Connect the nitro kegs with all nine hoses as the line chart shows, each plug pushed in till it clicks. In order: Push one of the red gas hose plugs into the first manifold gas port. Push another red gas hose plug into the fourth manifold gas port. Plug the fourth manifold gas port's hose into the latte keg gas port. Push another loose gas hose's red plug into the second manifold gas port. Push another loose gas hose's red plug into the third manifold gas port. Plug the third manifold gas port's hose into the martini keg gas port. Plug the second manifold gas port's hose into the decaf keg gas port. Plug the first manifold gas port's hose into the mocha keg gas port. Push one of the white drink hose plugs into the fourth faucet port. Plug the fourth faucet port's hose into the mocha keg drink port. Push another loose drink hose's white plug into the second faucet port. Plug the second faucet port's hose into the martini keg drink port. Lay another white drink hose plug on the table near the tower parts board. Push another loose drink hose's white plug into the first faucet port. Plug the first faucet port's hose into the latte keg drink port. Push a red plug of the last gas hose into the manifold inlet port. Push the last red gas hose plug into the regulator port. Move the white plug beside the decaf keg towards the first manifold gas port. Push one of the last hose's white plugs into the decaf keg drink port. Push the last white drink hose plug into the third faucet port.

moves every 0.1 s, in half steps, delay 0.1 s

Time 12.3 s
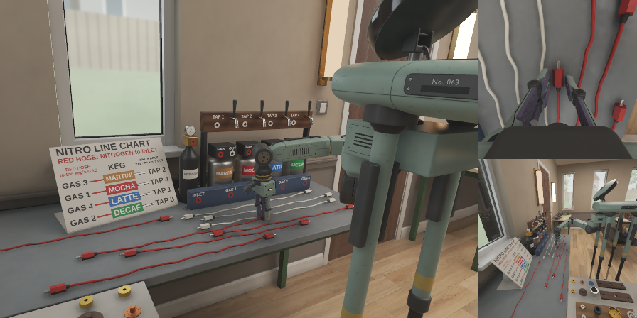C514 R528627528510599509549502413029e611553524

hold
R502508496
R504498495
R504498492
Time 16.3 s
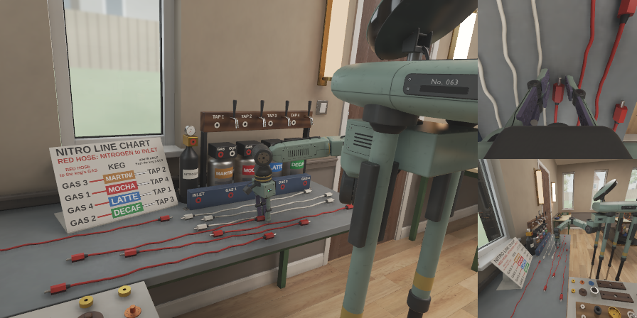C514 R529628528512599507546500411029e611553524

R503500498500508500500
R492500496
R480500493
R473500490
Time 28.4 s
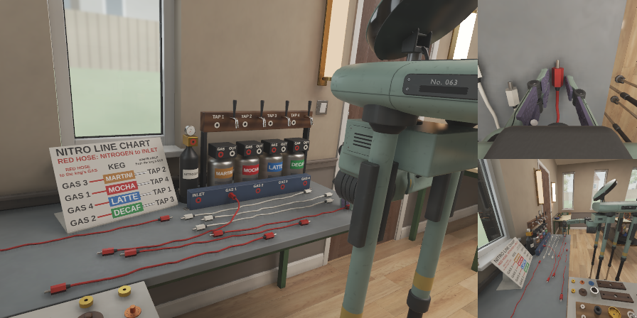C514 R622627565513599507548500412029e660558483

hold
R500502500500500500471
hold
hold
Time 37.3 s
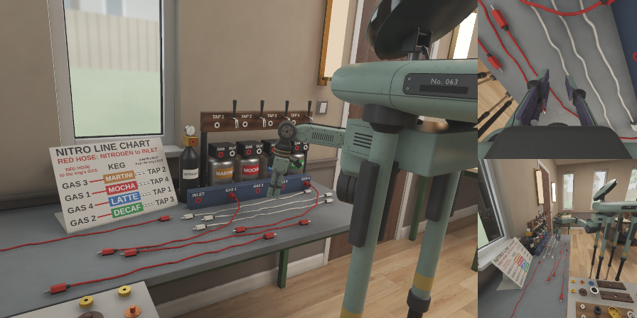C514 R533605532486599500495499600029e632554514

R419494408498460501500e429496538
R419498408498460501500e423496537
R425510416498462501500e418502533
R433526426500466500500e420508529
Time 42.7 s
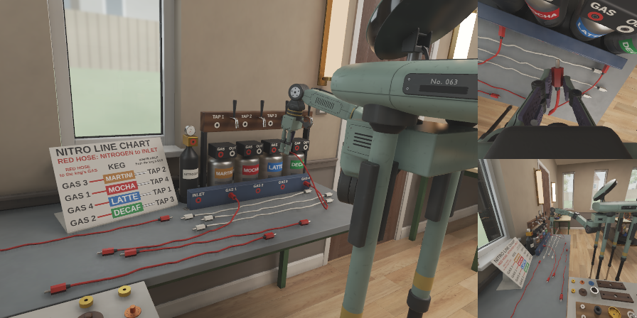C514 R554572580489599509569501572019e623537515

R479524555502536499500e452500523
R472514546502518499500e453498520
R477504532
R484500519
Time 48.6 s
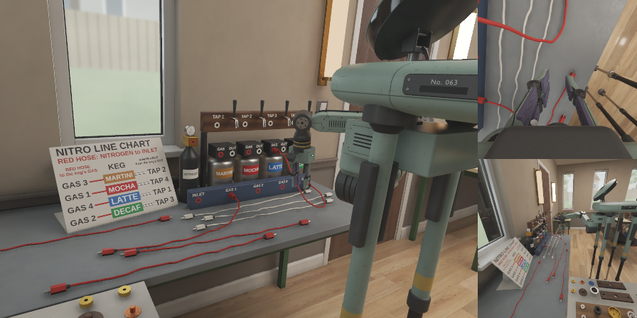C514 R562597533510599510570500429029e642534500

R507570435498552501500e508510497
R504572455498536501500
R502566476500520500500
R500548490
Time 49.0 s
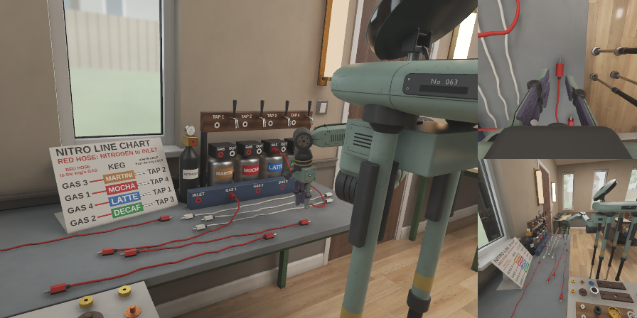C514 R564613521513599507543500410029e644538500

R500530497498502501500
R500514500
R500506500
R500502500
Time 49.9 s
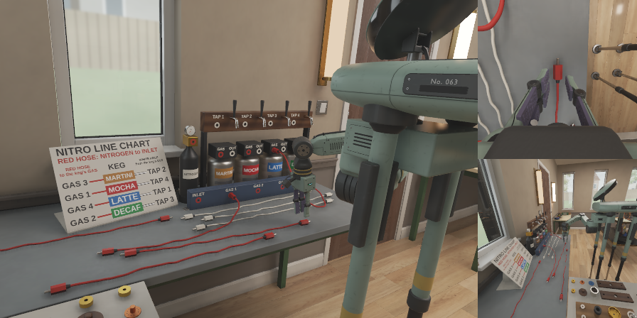C514 R564618521512599506542500409029e644542501

R500542500e494514509
R500536500
R500522500
R500510500
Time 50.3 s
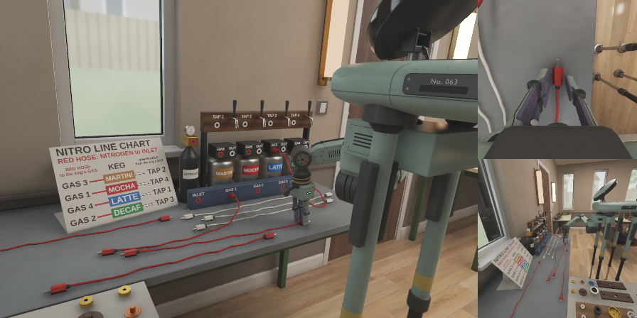C514 R564627521513599506542500409029e643545503

R500504500
hold
hold
R500502500500500500471
hold
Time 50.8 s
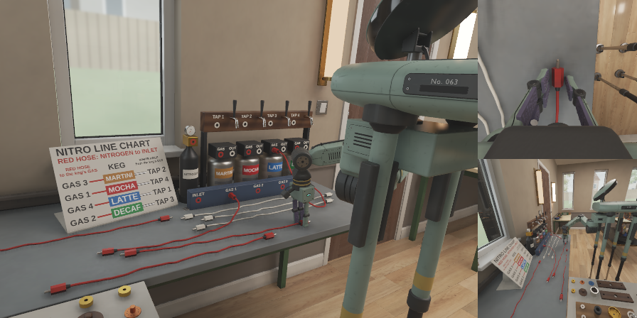C514 R564628521512599506543500409029e643546503

hold
hold
hold
hold
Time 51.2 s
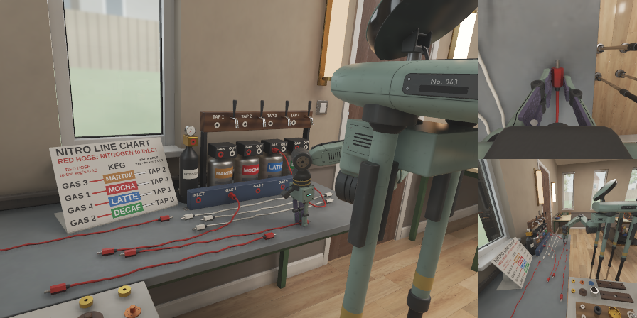C514 R564628521512599506542500409020e643546503

hold
hold
hold
hold
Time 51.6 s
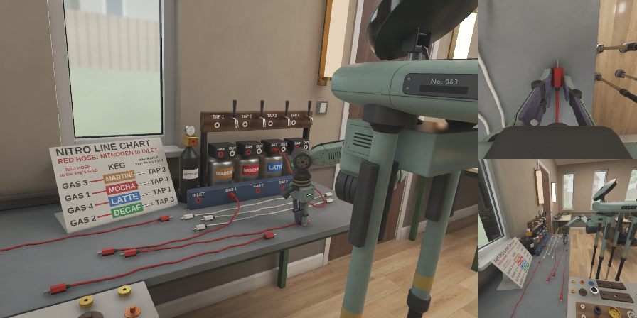C514 R564628521512599506542500409019e643546503

R500492500
R498478501499498498500
R494456512500488500500
R483436527500472500500
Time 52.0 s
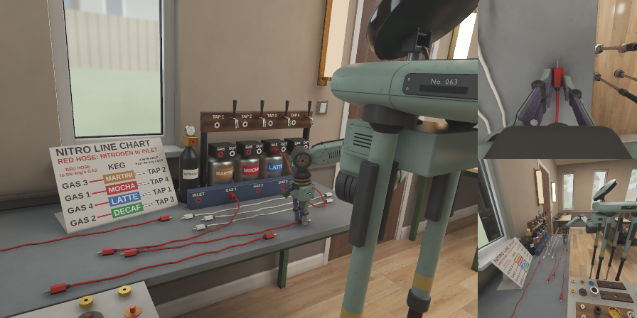C514 R563624521512599506544500410019e643544503

R474440539500458500500
R465464551500446500500e473490520
R463486557502440499500e472502526
R463494557502438499500e476510525
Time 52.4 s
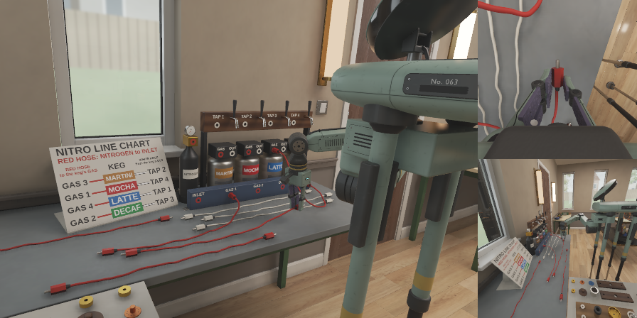C514 R558614529510599509567500426019e640541505

R462498556500438500500e478516524
R463500557501436502500e477518522
R461500559501436502500e477516522
R462500556501438502500e474514522
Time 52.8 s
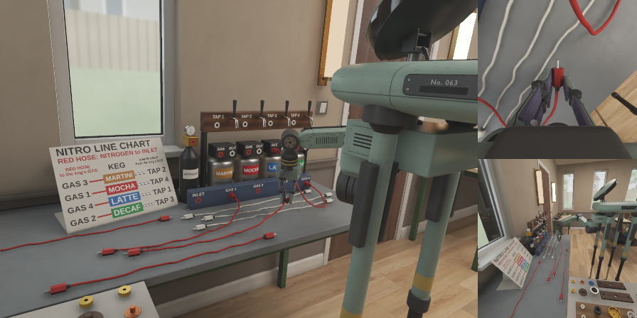C514 R550614541505599513594500465019e634544510

R463502555502438499500
R465506553502436499500
R468514551501436502500
R470524547501438502500e480530517
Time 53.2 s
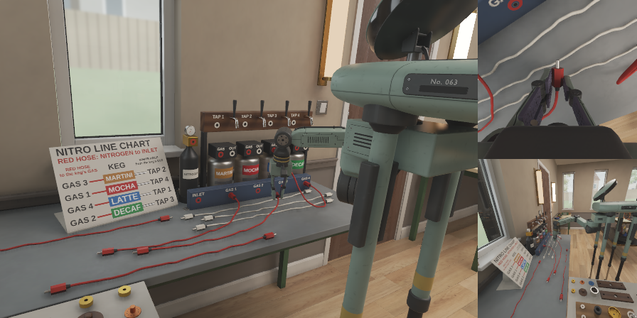C514 R542614553499599514599499511019e628548515

R470526547500446500500e476524518
R471520551502462499500e465516521
R473514547501478502500e464512519
R479506533e477508512
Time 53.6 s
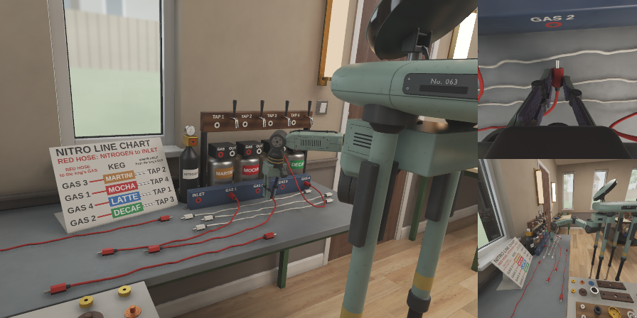C514 R535619564494599512588500547019e622553520

R487500520
R494498512502500499500
R498500507
hold
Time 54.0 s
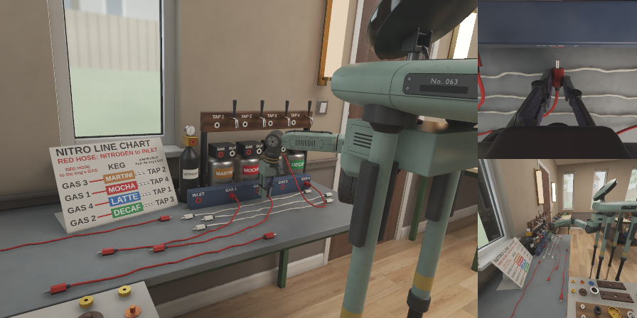C514 R532620569493599512586500550019e618555522

hold
hold
hold
R495500506500498500500
R491500512
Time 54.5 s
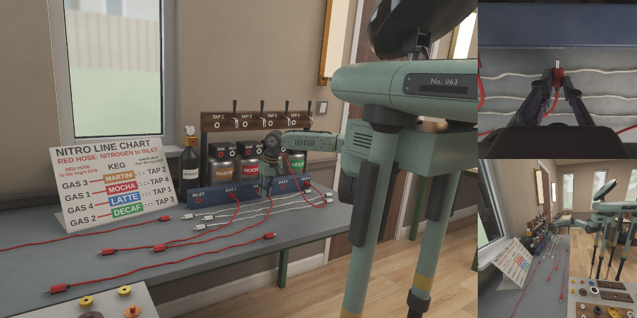C514 R532620569493599512586500551019e617555522

R491500514
R492500513
R494500512
R494500509
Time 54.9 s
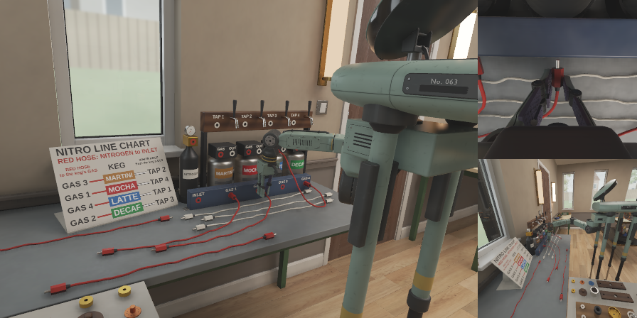C514 R530620572493599512586500551019e615555523

R496500508
R496500505
hold
hold
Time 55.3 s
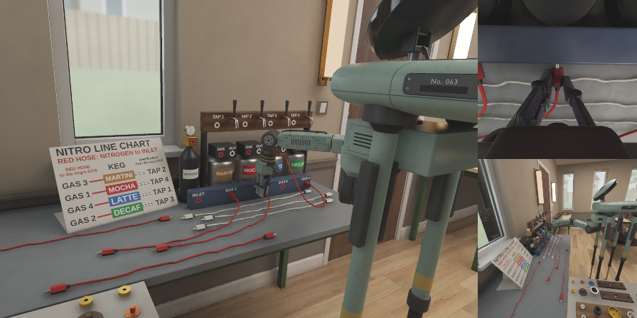C514 R529620574493599512586500551019e613556524

R498500507
R494500512
R492502516504500502500
R490502520505500504500
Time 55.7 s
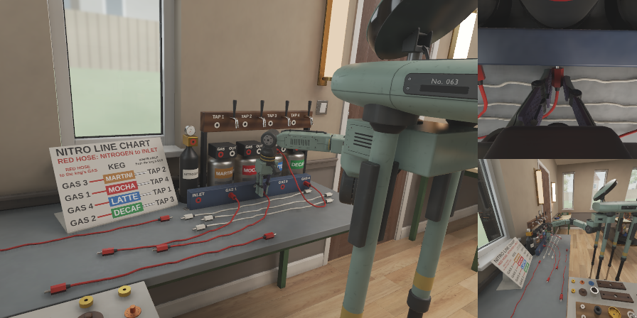C514 R529620574493599511586500551019e612556524

R488502521505500504500
R486502525
R486502525
R485504526508500504500
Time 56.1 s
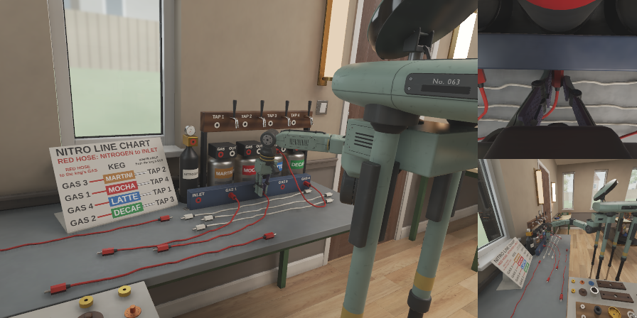C514 R528620575493599511586500551019e611556524

hold
R490502520
R492502513504500502500
R498500507e500492500
R500500500501500502500e502490499
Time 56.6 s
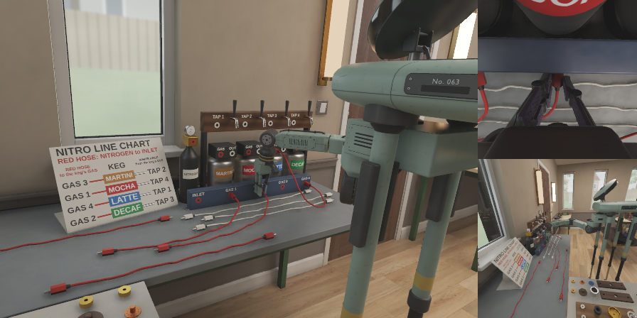C514 R528620576493599512586500551019e611557524

R502498496500500500500
hold
hold
R502498499500500500510
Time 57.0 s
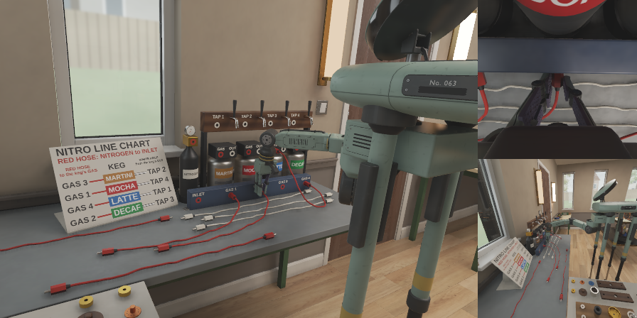C514 R528620576493599512586500551019e611555524

R500496500
R502484496
R508468487
R523454463500504500500
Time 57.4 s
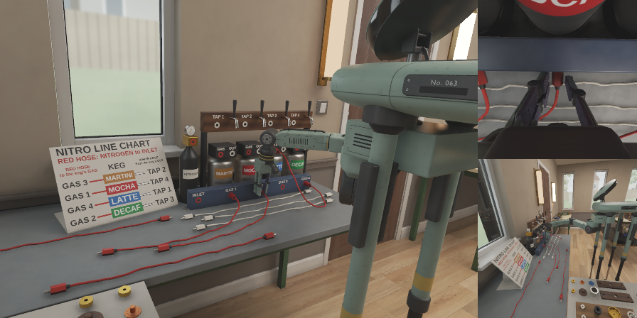C514 R528618575493599512586500551029e612554524

R538448437498510501500e554464472
R552452422498530501500
R558456417500550500500
R559462419499560498500e558458457
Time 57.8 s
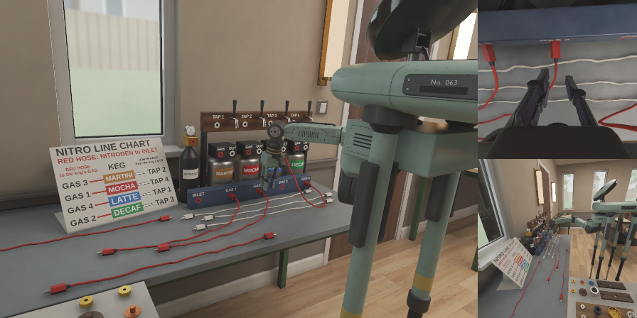C514 R536608564494599513591500542029e622548519

R554466425497560500500e546454458
R547470436497556500500e539460461
R539474449499548498500
R528484464499534498500
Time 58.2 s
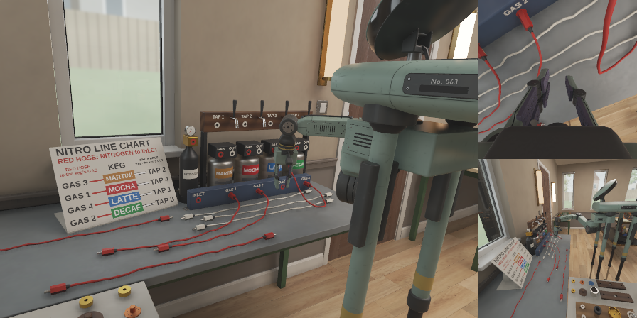C514 R547601548500599514600500501029e633539510

R516490478497520500500
R507496490
hold
R500500500500500500500
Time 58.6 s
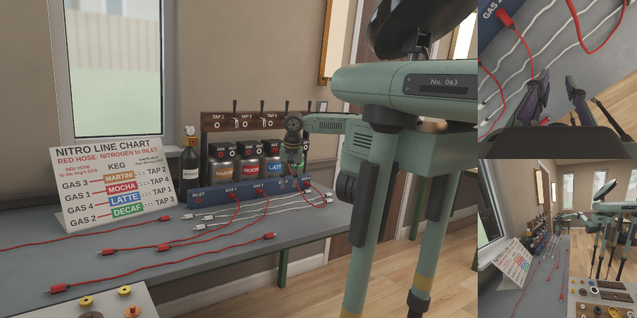C514 R552598543502599513599500483029e636536506

R500500500
hold
B499504500
B498510500
R499500498 B497517500
B496523500
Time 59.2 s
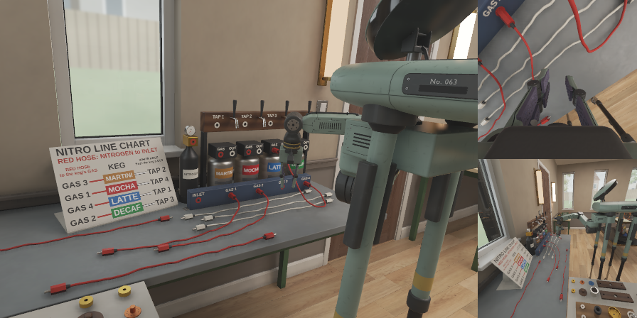C514 R550598542502599513599500483029e635536505

B495529500
B494534500
B494537500
B494540500
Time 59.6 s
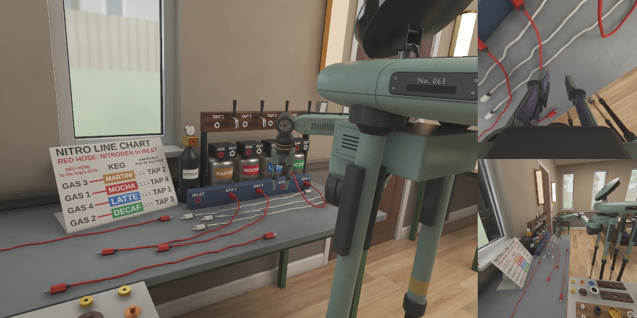C514 R541598534502599513599500483029e626536497

B494541500
B493540500
B493538500
B494536500
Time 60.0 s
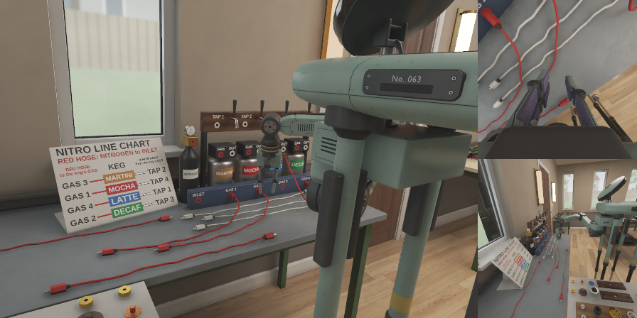C514 R527598522502599513599500483029e612536486

B495532500
B496528500
B496522500
B497515500
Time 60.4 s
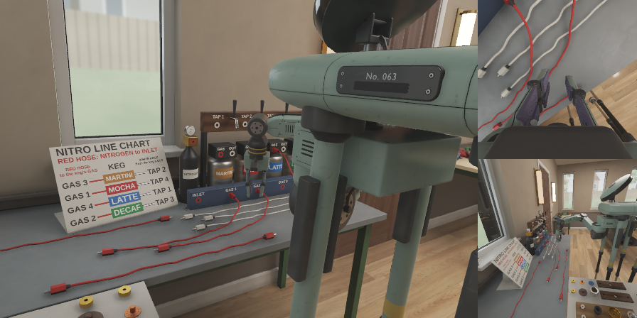C514 R516598513502599514599500483029e601536477

B499508500
hold
hold
hold
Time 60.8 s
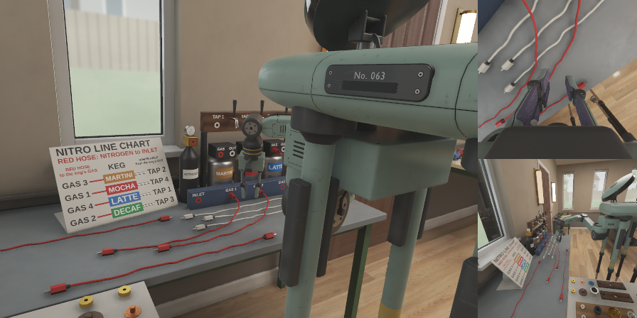C514 R513598510503599514599500483029e597536474

hold
hold
hold
R507504492500510500500
R513510483500522500500
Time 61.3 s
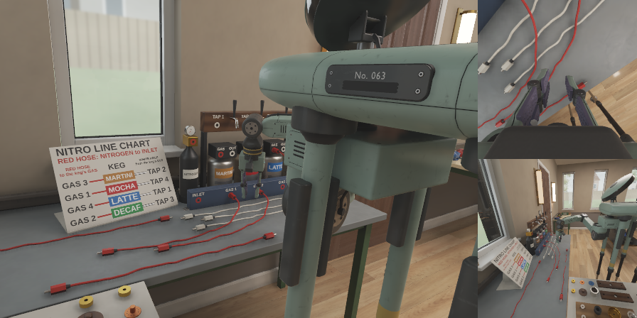C514 R513598511502599513599500483029e597536474

R523518471500538500500
R530522460500550500500
R534526455500558500500e519484476
R534528452500560500500e517482475
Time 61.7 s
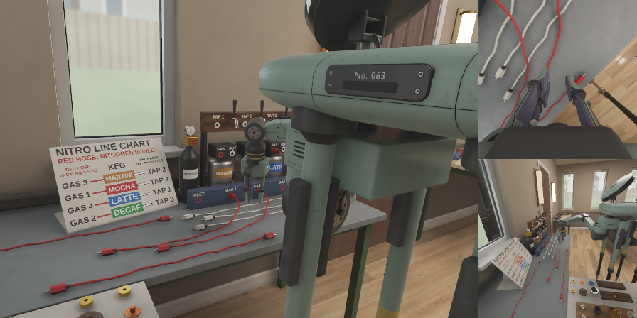C514 R517601505506599513591500459029e601536471

R534532452500560500500e523514483
R534536455500558500500e529540489
R529544461498550501500
R521546472499538498500
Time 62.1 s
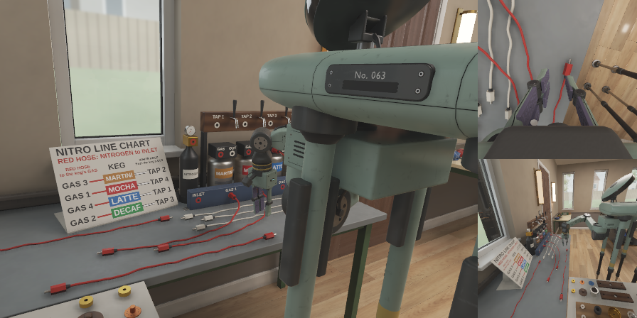C514 R525608495510599510565501424029e606538467

R511540484499522498500
R501526494
R500514500
R500508500
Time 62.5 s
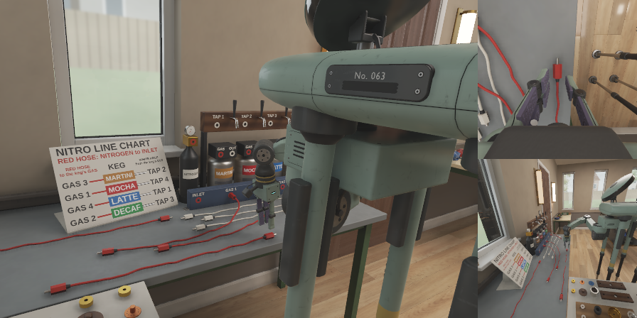C514 R528616491512599507550500413029e607541467

hold
hold
hold
R500512500
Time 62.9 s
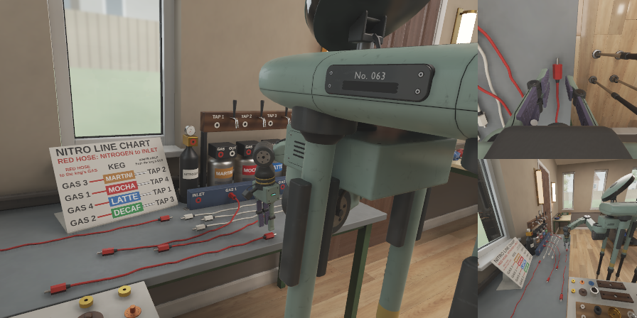C514 R528618491512599507550500413029e607542467

R501526502
R500540500500498500500
R502544499e496516508
R502538499
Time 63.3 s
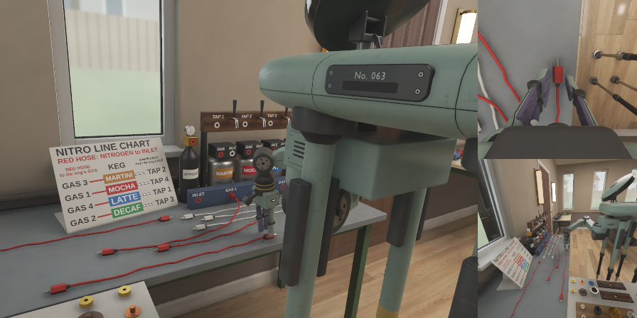C514 R528625491512599507551499414029e607546469

R500524500
hold
R499506498
hold
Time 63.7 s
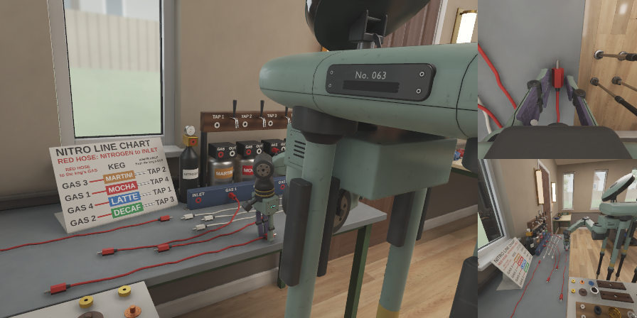C514 R528628491512599507551500414029e607547469

hold
R499506498500500500471
hold
hold
R500506497
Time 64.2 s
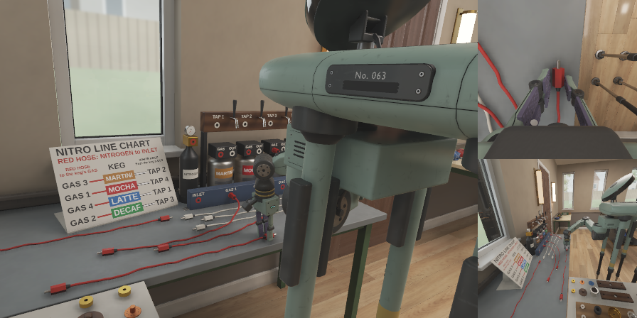C514 R528628491511599508550501414022e607547469

hold
hold
hold
hold
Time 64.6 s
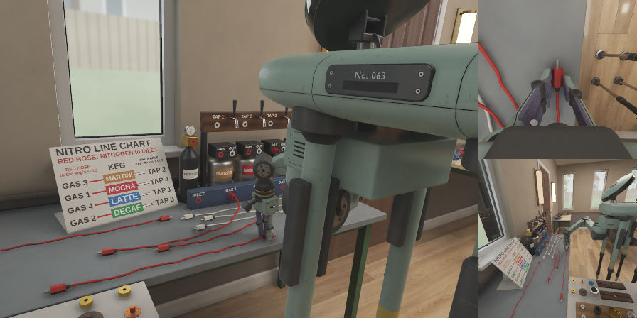C514 R528628491511599508550501414019e607547469

hold
hold
R502498496
R502482499
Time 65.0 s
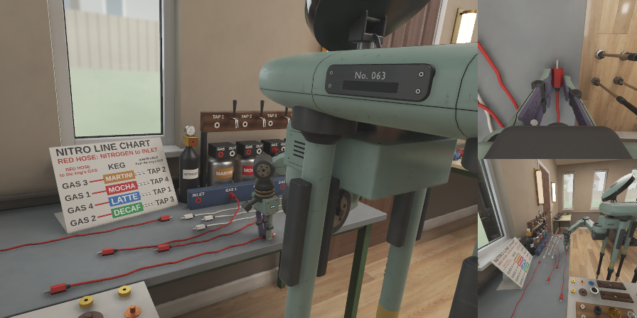C514 R528628491511599508550501414019e607547469

R502456516496496498500
R504432539492488496500
R507434570488480491500
R508454598483474487500e455478536
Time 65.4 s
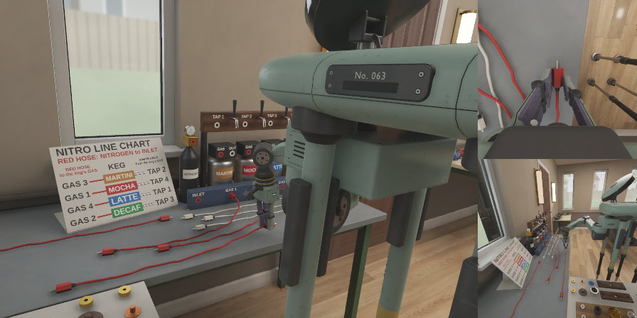C514 R529616499514599503557495418019e605542469

R508474616482468486500
R509484620484466485500
R513490622486462481500
R518494621487456480500e425504550
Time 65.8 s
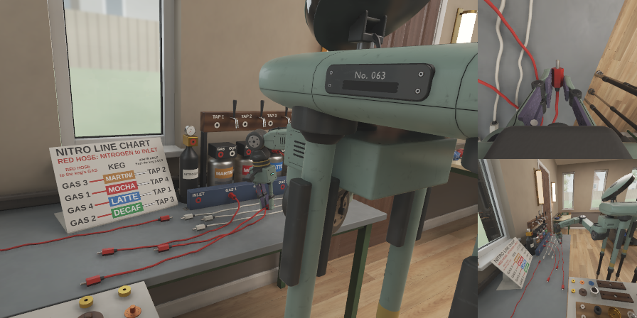C514 R530612521524597495572479434019e595541477

R522496618488450477500e425500543
R528498611491446477500e432500536
R531502599493444478500e445502526
R534504589495442476500e459498515
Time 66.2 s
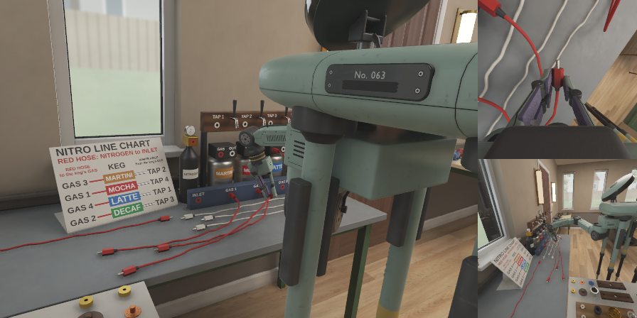C514 R535611545540592497586462466019e579542487

R536506583499438476500
R536506575501440477500
R538508571502440479500
R541510572506440481500
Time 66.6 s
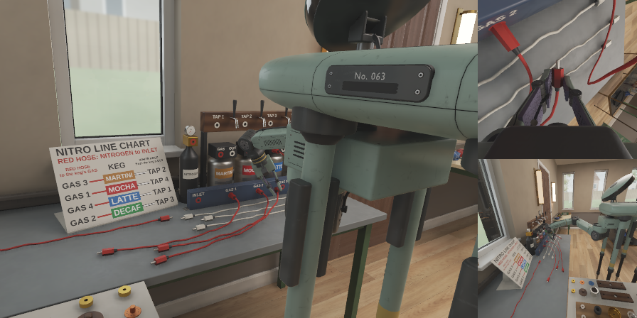C514 R543612563552584516584447505019e573543490

R548516572505444484500e526494488
R556524568506452488500
R557528560505464494500
R550528548503474498500
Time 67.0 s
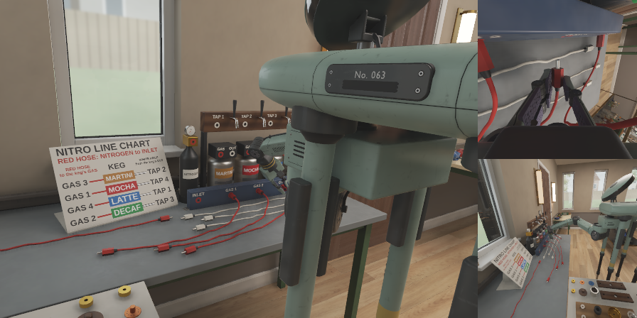C514 R553616578551578538571438533019e577543488

R536522535502484499500
R522516523503492500500
R510510517501496502500
R503506510500498500500
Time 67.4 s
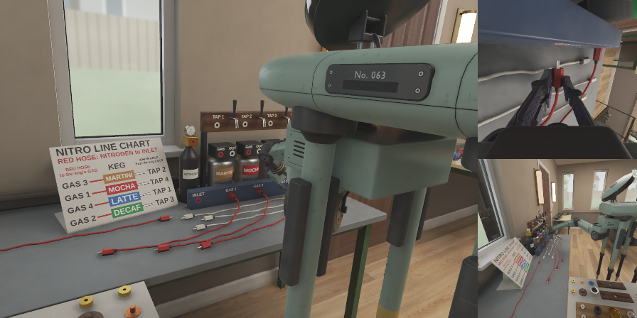C514 R560620585547577544567437539019e582547487

R498502507
hold
hold
R500502500
hold
